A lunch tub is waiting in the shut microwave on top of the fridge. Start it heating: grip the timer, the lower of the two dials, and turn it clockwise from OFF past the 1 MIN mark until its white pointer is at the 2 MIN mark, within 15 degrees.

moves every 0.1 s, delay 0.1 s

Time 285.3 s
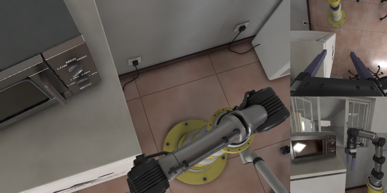C574 R503690248500600500530500405080e563648283

hold
R499500501501498500500
R497500503503494501500
R494501507505488502500
R491502512508481503500
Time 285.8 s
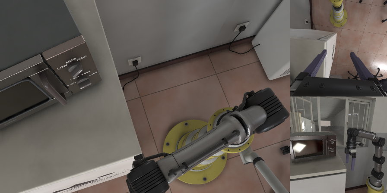C574 R502690249499600503536503407080e563648282

R489502515512475503500
R487502517514471503500
R485501519516469502500
R485501520518468500500
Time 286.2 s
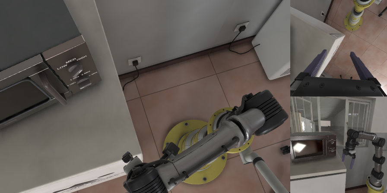C574 R497691256490598519569521430080e562649281

R485501520519469498500
R485501520520469497500
R485501520521470495500
R486500520521471493500
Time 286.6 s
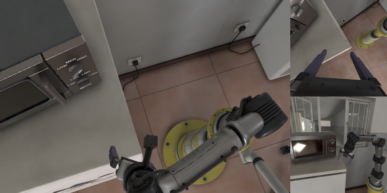C574 R489692266478588543594530485080e562649280

R486499520522472491500
R486499519523473490500
R486500519524474489500
R486499520525475487500
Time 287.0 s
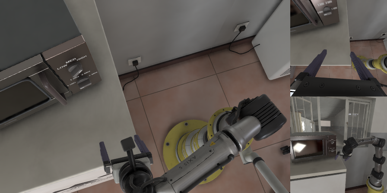C574 R483692275470574560594512533080e562649279

R486499519525477486500
R487499519525479485500
R487498519526480484500
R487498519527481482500
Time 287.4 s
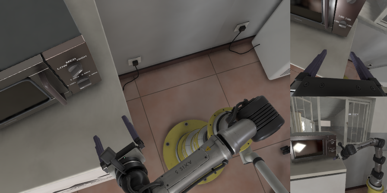C574 R477691284462555574576472559080e560650278

R487498519528483481500
R488498519528486481500
R488498518528488481500
R488497518528489480500
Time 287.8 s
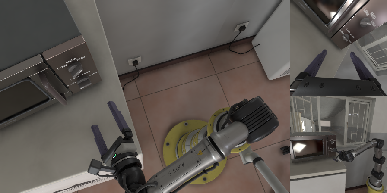C574 R471690292458533584547429552080e557651277

R488497518528491479500
R488497518528493479500
R490497516526495481500
R492498514523497483500
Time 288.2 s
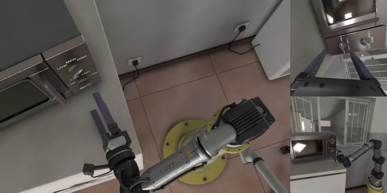C574 R466689300455511589515403519080e553653277

R493499510517498487500
R495499507511499491500
R498499503506500495500
R500499501
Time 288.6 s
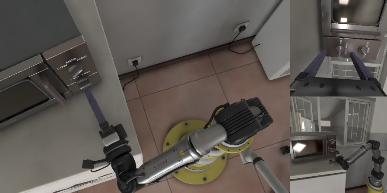C574 R464688303454501589500400501080e551654277

hold
hold
R500500501500500500460
R499499503500500500460
R497498506500500500460
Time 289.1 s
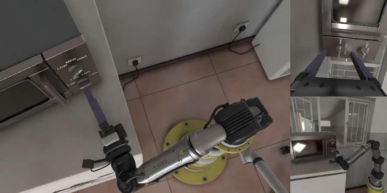C574 R464688303454500589500400500069e551654277

R496497510500500500463
R495497513
R494498513
R494498512
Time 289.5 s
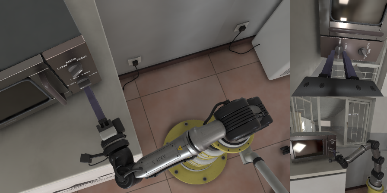C574 R462687308454500589500400500024e550654279

R495499508
R497500505
hold
R500500501
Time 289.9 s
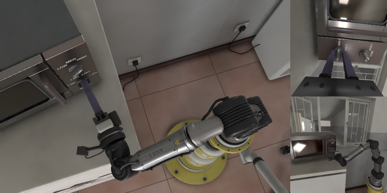C574 R460687312454500589500400500024e550654280

hold
hold
R500500500500500500476
hold
hold
